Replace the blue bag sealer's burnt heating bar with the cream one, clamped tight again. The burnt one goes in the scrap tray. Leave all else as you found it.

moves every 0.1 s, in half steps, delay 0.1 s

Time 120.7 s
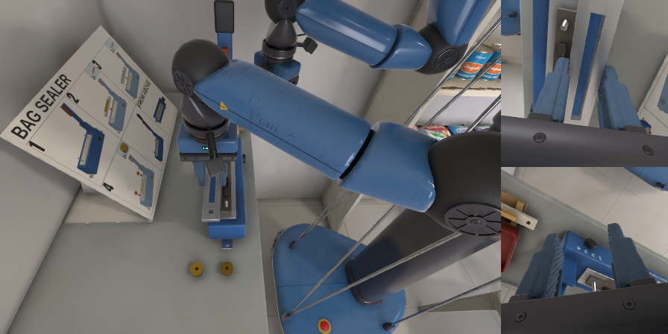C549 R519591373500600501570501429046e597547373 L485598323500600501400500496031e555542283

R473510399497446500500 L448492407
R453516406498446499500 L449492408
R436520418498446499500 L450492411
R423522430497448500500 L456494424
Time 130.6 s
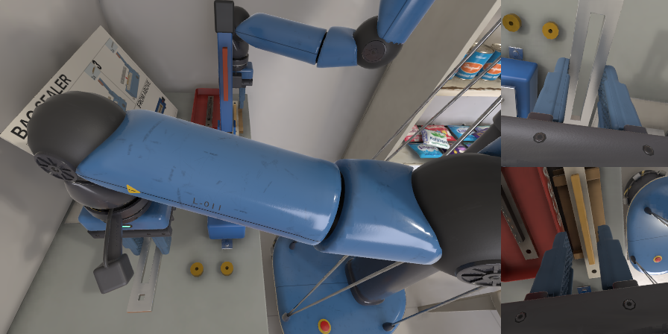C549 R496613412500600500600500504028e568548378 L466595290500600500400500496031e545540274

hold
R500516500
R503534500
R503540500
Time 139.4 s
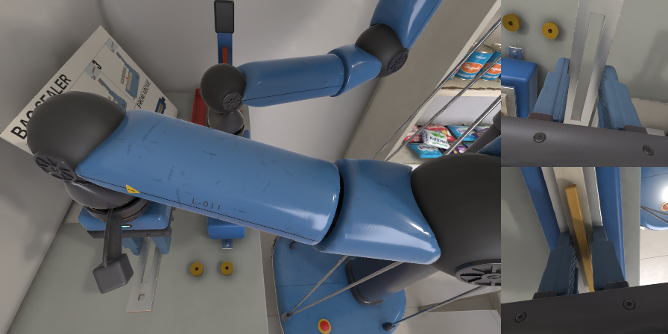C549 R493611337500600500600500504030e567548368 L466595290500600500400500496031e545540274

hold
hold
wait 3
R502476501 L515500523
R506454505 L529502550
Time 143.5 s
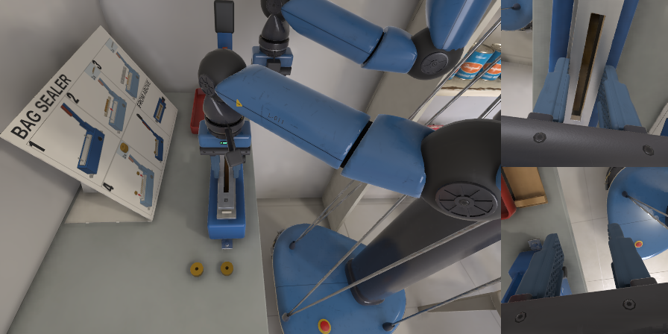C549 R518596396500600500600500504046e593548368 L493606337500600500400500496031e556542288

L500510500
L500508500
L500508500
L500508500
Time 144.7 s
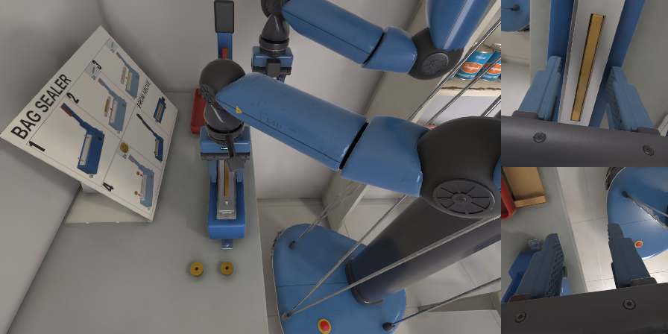C549 R518596396500600500600500504046e593548368 L493610337500600500400500495046e556541288

hold
L501474498
L499450492500498500500
L493444465500484500500
L486448436500466500504
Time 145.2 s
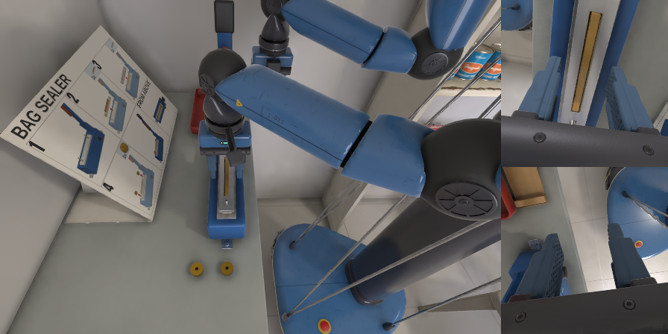C549 R518596396500600500600500504046e593548368 L493603335500600500400500493046e557542286

L483462415501456498500
L480480405500452500500
L480498402498450499500
L477512405498450499500
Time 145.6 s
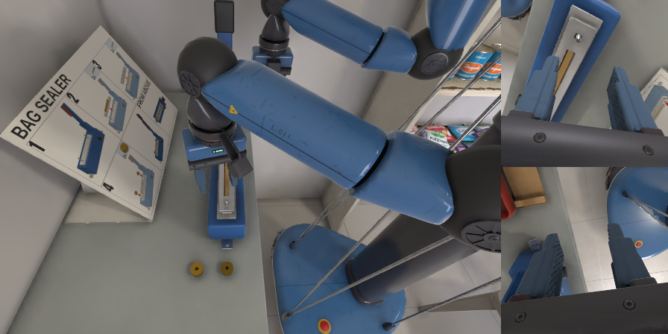C549 R518596396500600500600500504046e593548368 L489596319500600500406500465050e559544280

L479528410500450500500
L483542415500452500500
L485558425497456500500
L486566436497464500500
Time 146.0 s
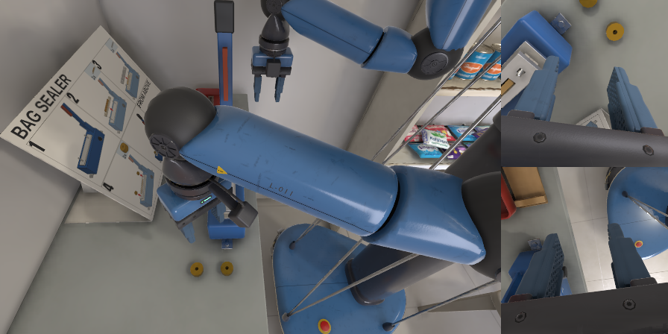C549 R518596396500600500600500504046e593548368 L484602299500600501426501433050e560545274

L492562460499478502500
L495550481499490502500
L500528494500496500500
hold
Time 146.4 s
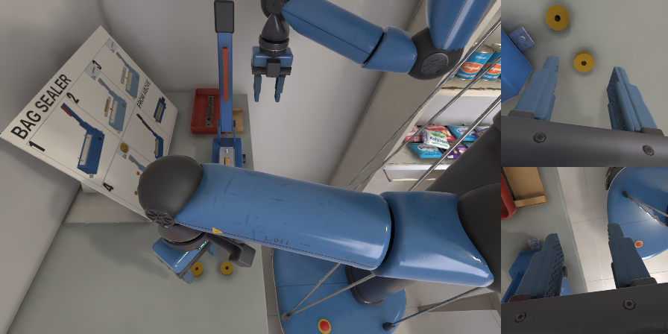C549 R518595396500600500600500504046e593548368 L482615289500600500440500420050e559545271

hold
hold
L495516503
L489532507
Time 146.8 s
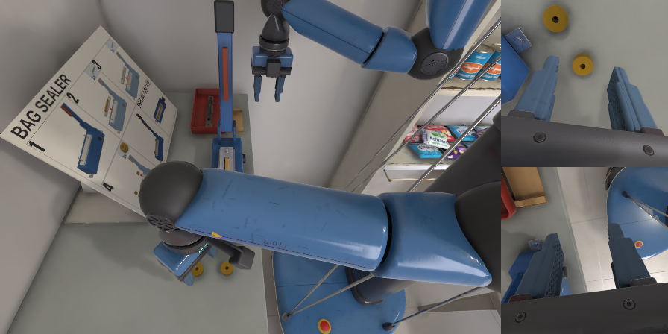C549 R518596396500600500600500504046e593548368 L482616289500600500441500420050e559545271

L491538508
L492538506
L496534505
L499526502
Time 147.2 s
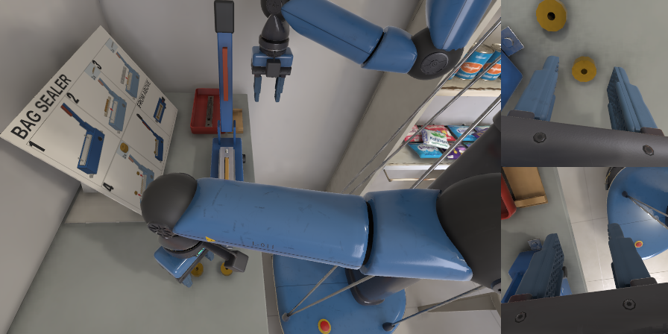C549 R518596396500600500600500504046e593548368 L480624291501600500441500420050e555544273

L500516500
hold
hold
L500498500499500502460
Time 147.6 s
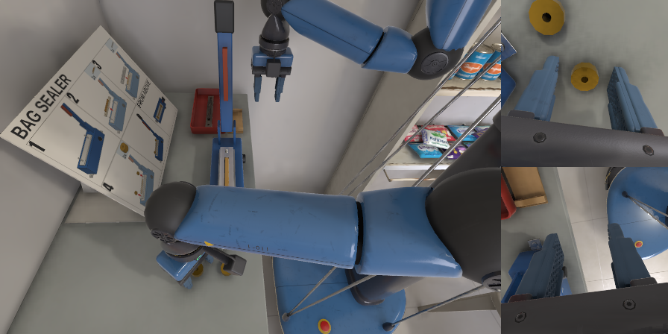C549 R518595396500600500600500504046e593548368 L480628291500600500440500420050e553543273

L500500500500500500460
L500500500500500500460
hold
hold
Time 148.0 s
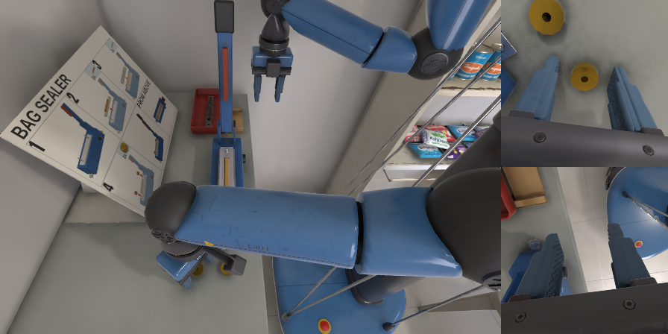C549 R518596396500600500600500504046e593548368 L480628291500600500441500420043e553543273

L501500498500500500464
hold
hold
hold
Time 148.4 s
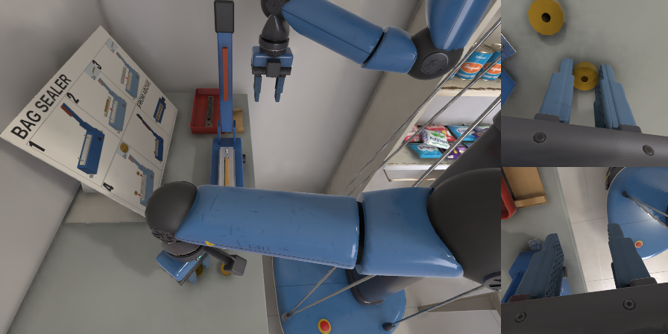C549 R518596396500600500600500504046e593548368 L480628291500600500441500420024e553543273

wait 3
L500470500
L502440501
L500420506
L503408513
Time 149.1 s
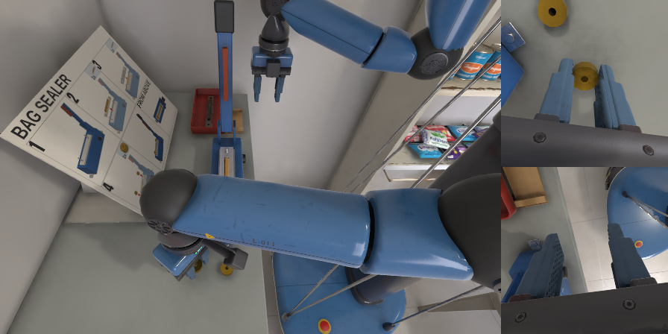C549 R518596396500600500600500504046e593548368 L480617291500600500441500420024e557544272

L506412534500502500500
L509426557500506500500
L512446576501508498500
L514464590501506498500
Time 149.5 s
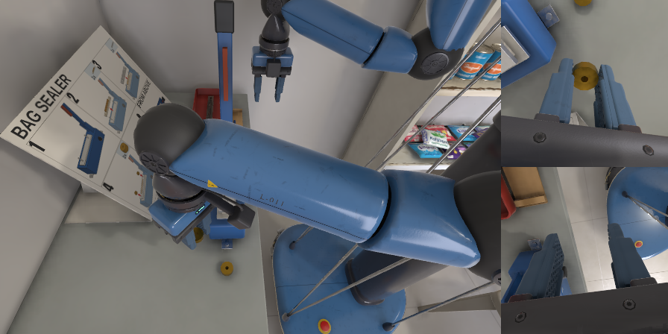C549 R518595396500600500600500504046e593548368 L482602300499600500438499421024e558545274

L516478597500506500500
L519488599500508500500
L519494599501508498500
L518498596501506498500
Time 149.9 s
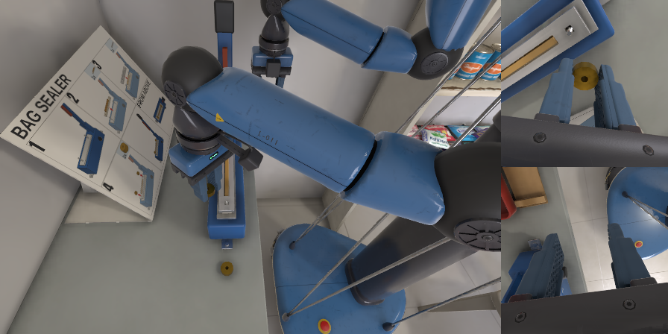C549 R518595396500600500600500504046e593548368 L486598324500600499433500425024e555542283

L517500598500506500500
L517502598502506501500
L517504595502506501500
L515508591501506498500
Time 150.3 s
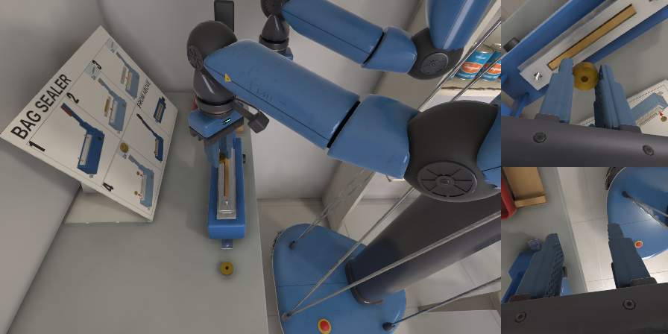C549 R518596396500600500600500504046e593548368 L490598346500600499430499428024e551538294

L513518566501506498500
L508524538
L504518514
hold
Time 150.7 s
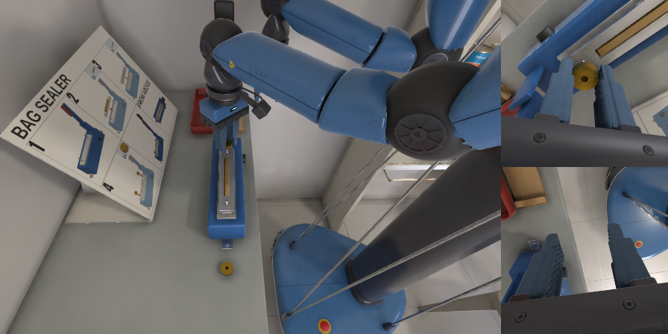C549 R518596396500600500600500504046e593548368 L492602356500600499428500430024e549535300

L500500497
hold
L500500500
L500502500
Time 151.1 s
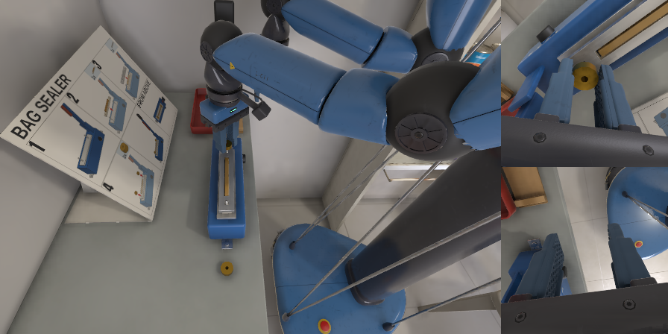C549 R518595396500600500600500504046e593548368 L492603355500600500428500430024e549534300

L500504500
L500508500
L500510500
L500510500
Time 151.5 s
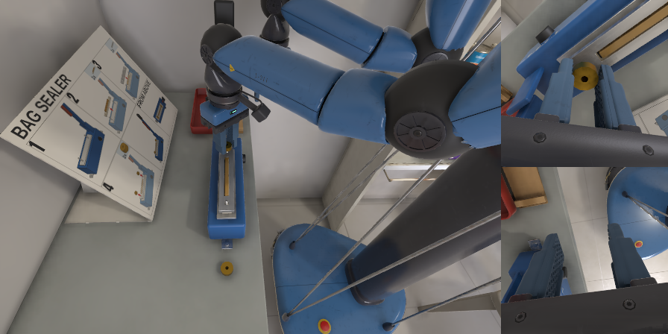C549 R518596396500600500600500504046e593548368 L492604355500600500428500430024e549534300

L500508500
L500504500
hold
hold
